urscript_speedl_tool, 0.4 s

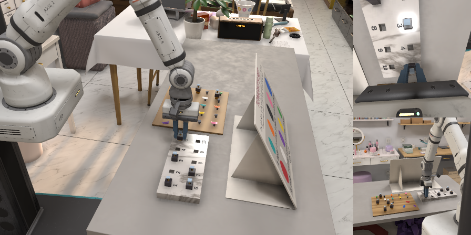R 22 654 841, 0 100 0, -98 0 17, 18. Base. Camera 699, 1 57 82, 100 -1 0

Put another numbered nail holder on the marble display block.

speedl(in_tool([0.000, -0.001, 0.002, 0.00, 0.00, 0.00]), a=5)
rq_move(183)
set_base([0.000, 0.000, 0.000])
